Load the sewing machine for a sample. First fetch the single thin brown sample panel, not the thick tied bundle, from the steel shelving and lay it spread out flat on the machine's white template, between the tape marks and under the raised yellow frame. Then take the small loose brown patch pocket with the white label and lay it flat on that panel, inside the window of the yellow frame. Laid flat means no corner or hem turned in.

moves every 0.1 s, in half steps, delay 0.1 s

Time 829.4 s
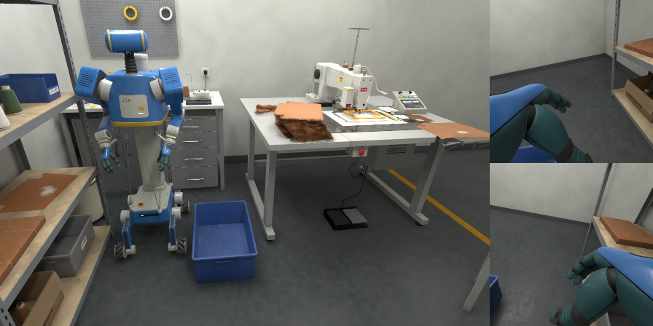C526 R308694630550587493487500401054t515512625i521582626m504582625e270630735 L376684623454587481463500593096t515512623i521394624m504394625e384642738

B504500500
B510500501
B516500501
B522500501
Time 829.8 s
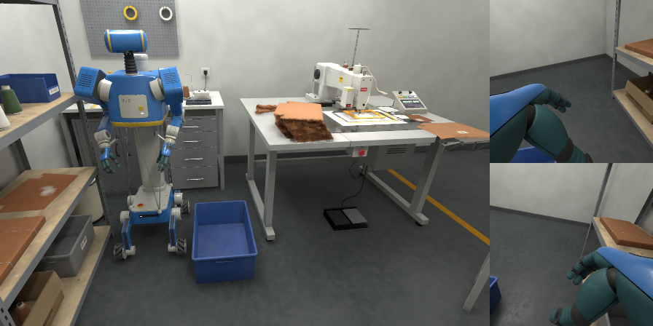C526 R308694627550587493487500401054t515512625i521582626m504582625e270630731 L377684620454586481462501593096t515512623i521394624m504394625e384642735

B527500501
B533500502
B538500502
B543500502
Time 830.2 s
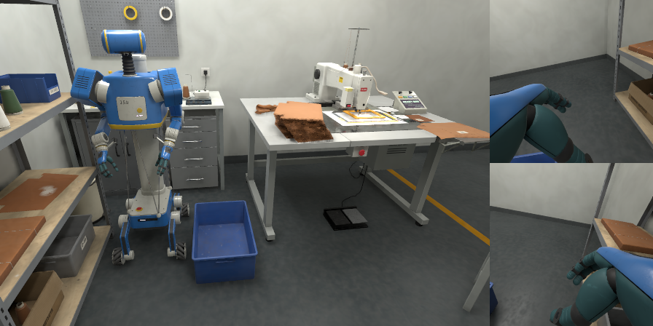C526 R310694613550587493487500401054t515512625i521582626m504582625e271630718 L379684607454586481462500592096t515512623i521394624m504394625e386642721

B548500502
B553500502
B557500503
B560500503
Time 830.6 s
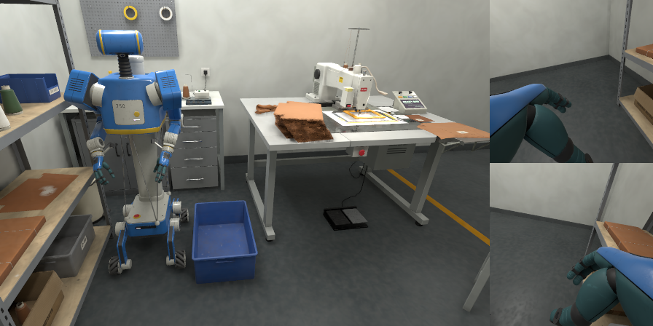C526 R313694591550587494488500401054t515512625i521582626m504582625e274630695 L382684585454586480461500592096t515512623i521394624m504394625e388642700

B564500503
B566499503
B568499503
B572500503
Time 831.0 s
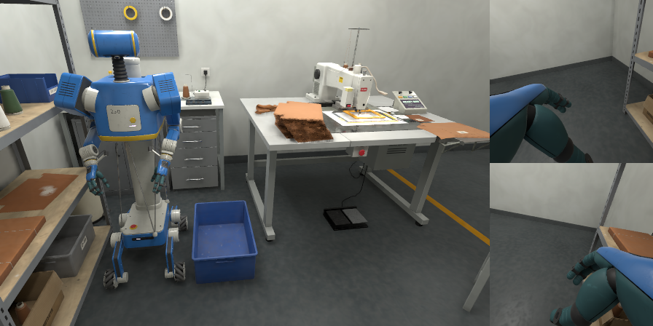C526 R318694563550587494489500401054t515512625i521582626m504582625e277630667 L386684558454586480461500592096t515512623i521394624m504394625e391642672

B573500504
B575500504
B575500504
B575500503
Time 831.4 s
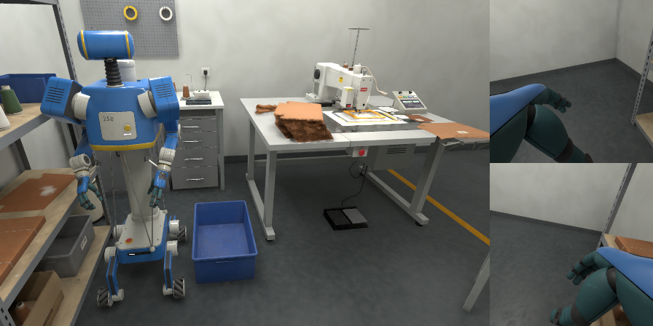C526 R323694531550587495490500401054t515512625i521582626m504582625e281630635 L392684527454587480459500591096t515512623i521394624m504394625e395642641

B575500503
B574500503
B573500504
B572499504
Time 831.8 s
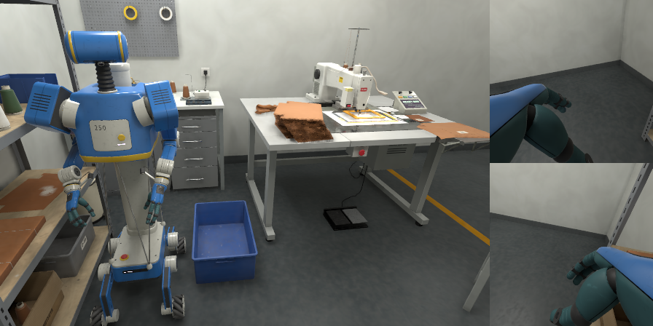C526 R329694499550587496491500400054t515512625i521582626m504582625e286630602 L397684495454587479459500591096t515512623i521394624m504394625e400642610

B570499503
B567500503
B564500503
B562500503
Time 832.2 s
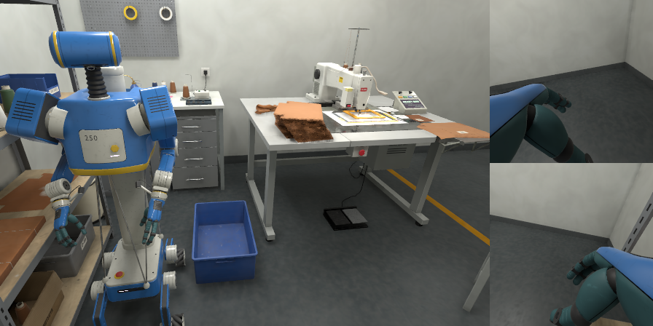C526 R334694470550587496492500400054t515512625i521582626m504582625e290630573 L402684467455587479458500591096t515512623i521394624m504394625e404642582

B558500503
B554500503
B550500502
B545500502
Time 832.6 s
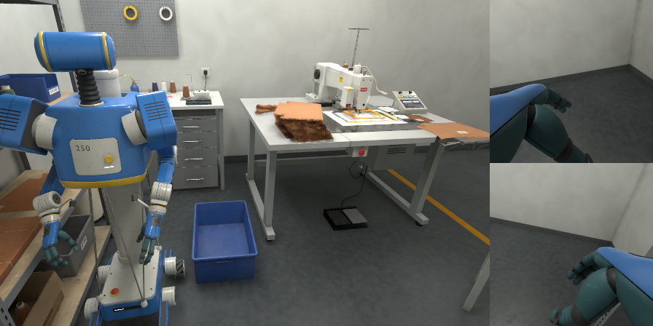C526 R339694446550587497493500400054t515512625i521582626m504582625e294630549 L407684444455587478457500590096t515512623i521394624m504394625e408642559

B540500502
B535500502
B530500501
B524500501
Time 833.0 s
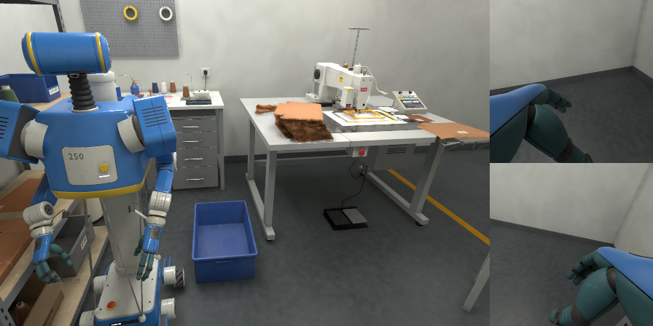C526 R342694431550587497493500400054t515512625i521582626m504582625e297630533 L410684429455587478457500590096t515512623i521394624m504394625e411642544

B518500501
B512500501
B506500500
B503501497
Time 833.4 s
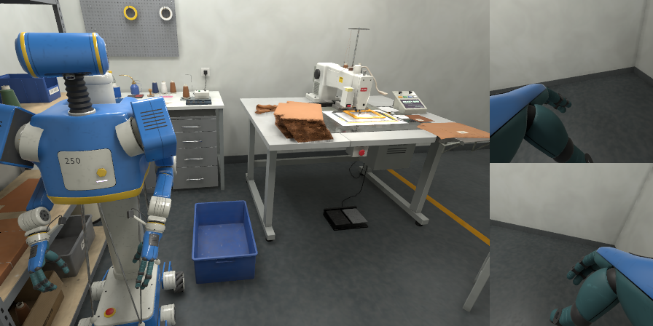C526 R343694425550587497493500400054t515512625i521582626m504582625e298630528 L412684423455587478456500590096t515512623i521394624m504394625e412642538

B506504486
B513509472
B520515457
B526519445
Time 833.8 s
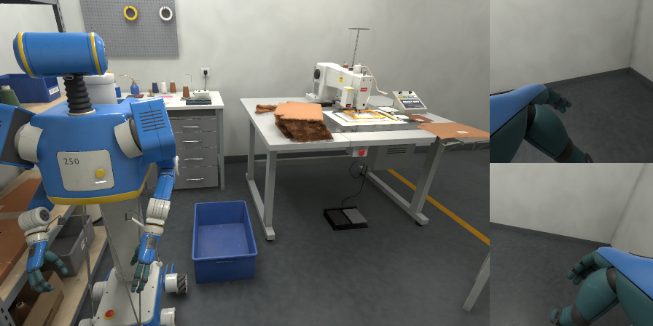C526 R342694423550586493486500401054t515512625i521582626m504582625e305630528 L410684416454587481463501593096t515512623i521394624m504394625e419642531

B531521435
B533522430
B535523426
B534522428
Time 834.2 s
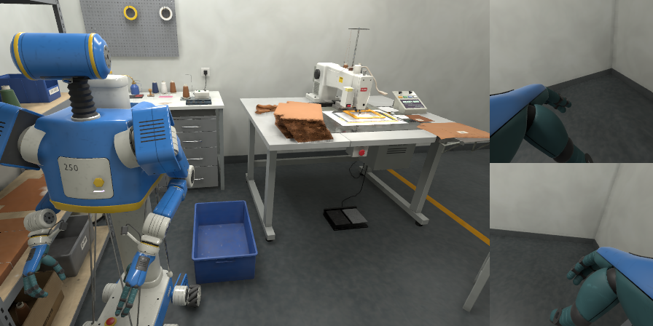C526 R342694417547587483466500406054t515512625i521582626m504582625e326630527 L407684396451586491483500599096t515512623i521394624m504394625e439642506

B532521432
B528519439
B524517449
B518513462
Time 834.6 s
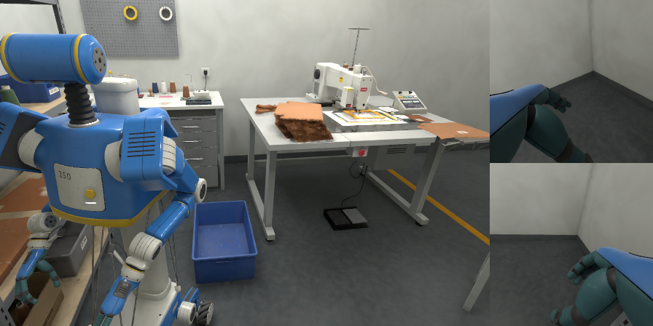C526 R339694411543587475449500414054t515512625i521582626m504582625e344630523 L400684379450586501501500600096t515512623i521394624m504394625e451642482

B511508477
B503503490
B497502489
B491503476
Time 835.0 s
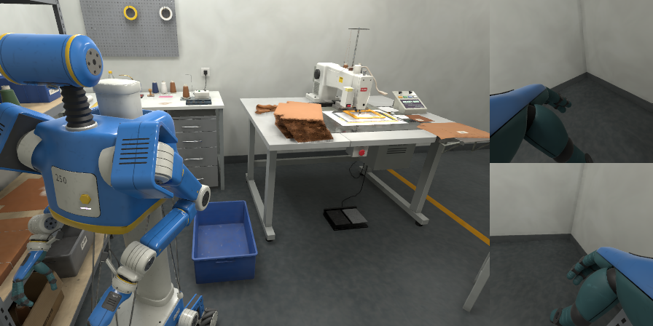C526 R338694411542587473445500417054t515512625i521582626m504582625e349630522 L397684375450587503507500600096t515512623i521394624m504394625e453642476

B487507461
B484510448
B481512438
B479513430
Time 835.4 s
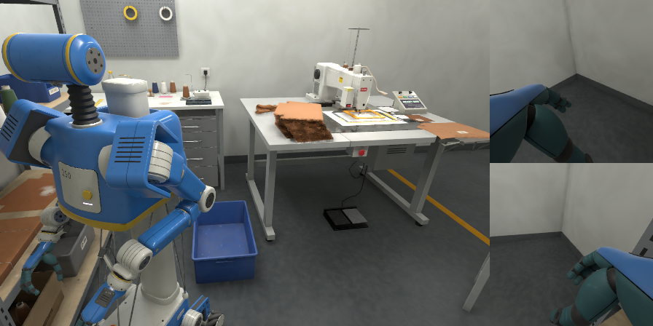C526 R338694424538586467433500425054t515512625i521582626m504582625e365630532 L391684380451587510521500598096t515512623i521394624m504394625e462642471

B479514428
B479514427
B480512434
B483510442
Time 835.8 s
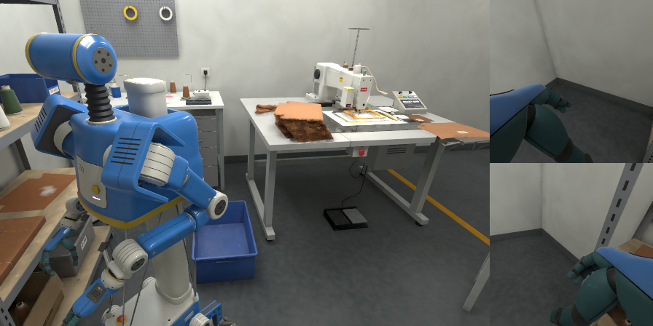C526 R341694442530586459419500441054t515512625i521582626m504582625e390630542 L384684388454587520541500591096t515512623i521394624m504394625e472642462

B486508453
B490506467
B495503482
hold
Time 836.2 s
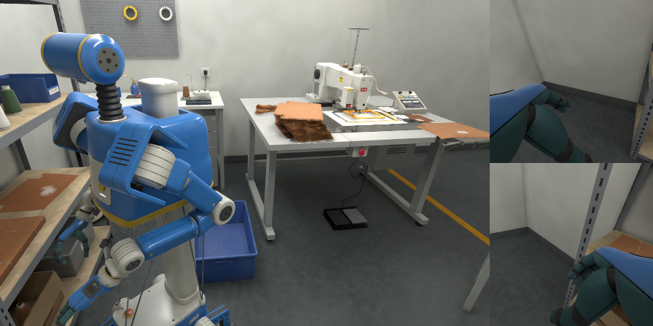C526 R345694450525587457413500450054t515512625i521582626m504582625e403630544 L381684392456586525550500586096t515512623i521394624m504394625e476642456

hold
hold
hold
hold
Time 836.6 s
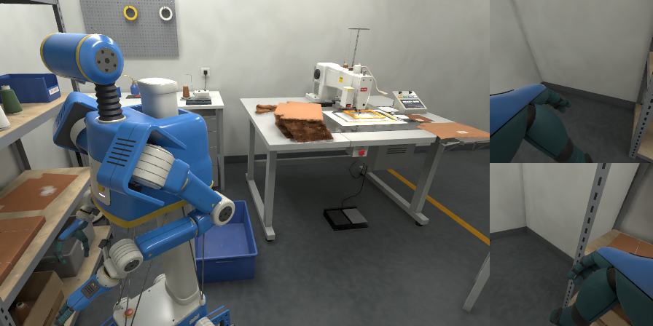C526 R344694450525587457413500450054t515512625i521582626m504582625e403630544 L381684392457587525550500586096t515512623i521394624m504394625e476642456

hold
hold
hold
B499495497
B498486493
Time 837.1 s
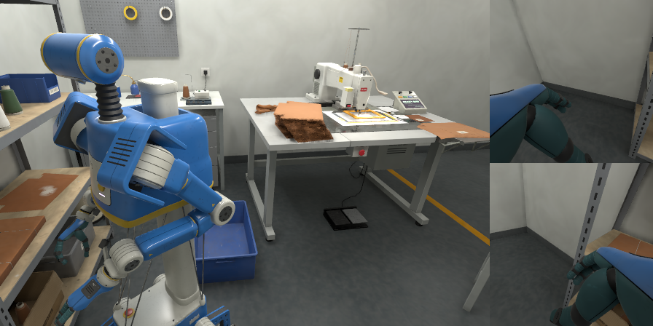C526 R344694450525587457413500450054t515512625i521582626m504582625e403630545 L380684392456586525551500586096t515512623i521394624m504394625e476642456

B496476488
B494466483
B492458479
B491451475
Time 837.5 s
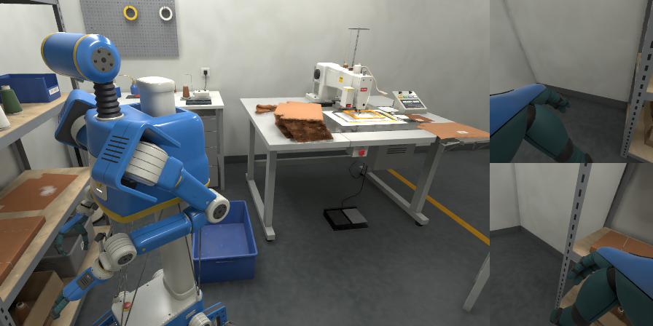C526 R336694464523587456411500454054t515512625i521582626m504582625e399630557 L369684405458586527555500584096t515512623i521394624m504394625e467642465

B490446472
B489440469
B488436467
B487433465
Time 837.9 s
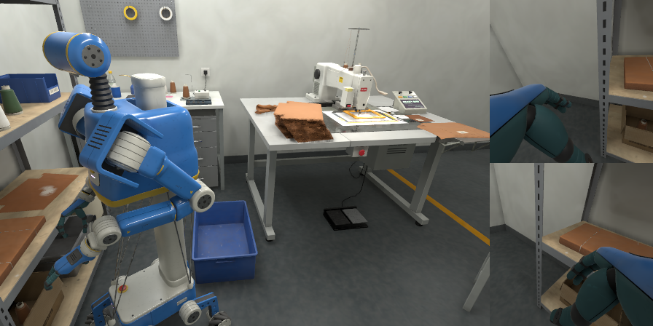C526 R321694492519587454407500462054t515512625i521582626m504582625e393630578 L350684430460586531562500579096t515512623i521394624m504394625e453642481

B486432464
B486431464
B487433465
B488434466
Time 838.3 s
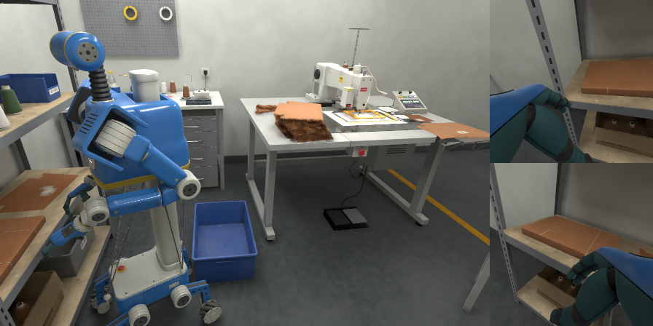C526 R309694527514586452404500473054t515512625i521582626m504582625e389630604 L330684462464587535570500571096t515512623i521394624m504394625e438642501

B488438468
B489442470
B490449474
B492456477
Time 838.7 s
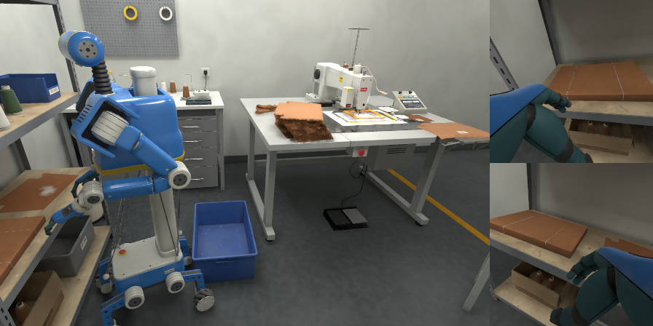C526 R300694558510586450402500481054t515512625i521582626m504582625e388630627 L316684491467587538576500565096t515512623i521394624m504394625e427642519

B494464481
B496473486
B497482491
B498491496
